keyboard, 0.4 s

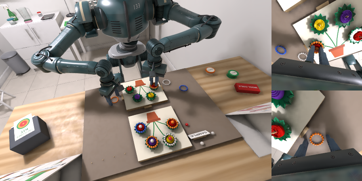R -166 539 443, 1 100 0, -43 0 -90, 61. L 57 493 500, 0 100 0, -91 0 41, 16. Base. Camera 568, -6 74 67, 100 9 0

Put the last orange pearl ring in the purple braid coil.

R> x18 L> z12
